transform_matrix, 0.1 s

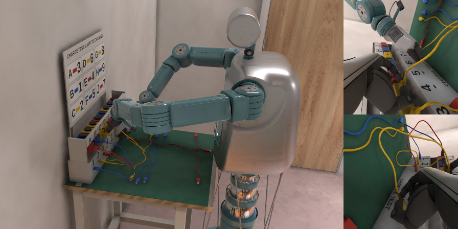R 589 -53 47, 59 -1 -81, 2 100 0, 0, tips 18 35 106, 19 57 107, 6 44 67. L 605 53 147, 58 -3 -81, 2 100 -3, 4, tips 20 -33 106, 20 -59 107, 7 -45 62. Base. Camera 155 1277 847, 13 -89 -43, -98 -17 5
right matrix: -0.809 0.018 0.587 0.589 0.014 1.000 -0.012 -0.053 -0.587 -0.001 -0.809 0.047; gripper: 0.000; thumb: 0.018 0.035 0.106; index: 0.019 0.057 0.107; middle: 0.006 0.044 0.067
left matrix: -0.815 0.017 0.579 0.605 -0.002 0.999 -0.033 0.053 -0.580 -0.028 -0.814 0.147; gripper: 0.004; thumb: 0.020 -0.033 0.106; index: 0.020 -0.059 0.107; middle: 0.007 -0.045 0.062
base: 0.000 0.000 0.000

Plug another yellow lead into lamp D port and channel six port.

right matrix: -0.809 0.018 0.587 0.591 0.013 1.000 -0.012 -0.053 -0.587 -0.002 -0.810 0.047; thumb: 0.018 0.038 0.105; index: 0.020 0.055 0.106; middle: 0.006 0.044 0.065
left matrix: -0.815 0.015 0.580 0.607 -0.003 1.000 -0.031 0.054 -0.580 -0.028 -0.814 0.146; gripper: 0.000; thumb: 0.020 -0.049 0.097; index: 0.021 -0.044 0.097; middle: 0.007 -0.045 0.063
